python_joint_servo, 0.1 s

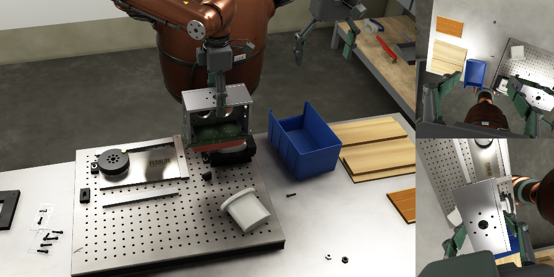R joints 126 55 -109 92 -52 79 -40, 505 -93 290, 0 0 -100, -100 0 0, 89. L joints 129 58 -106 71 -51 99 -145, 560 175 420, 0 0 -100, 3 -100 0, 122. Torso joints 470. Camera 1491 -318 1061, -73 15 -67, 21 98 -1
right.servo_j([2.199, 0.960, -1.896, 1.613, -0.915, 1.381, -0.693])
right.gripper.move(0.089)
left.servo_j([2.252, 1.013, -1.854, 1.231, -0.898, 1.721, -2.526])
left.gripper.move(0.122)
torso.move(0.470)

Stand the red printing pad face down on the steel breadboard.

right.servo_j([2.140, 0.982, -1.910, 1.460, -0.939, 1.433, -0.848])
right.gripper.move(0.075)
left.servo_j([2.257, 1.012, -1.869, 1.337, -0.882, 1.647, -2.285])
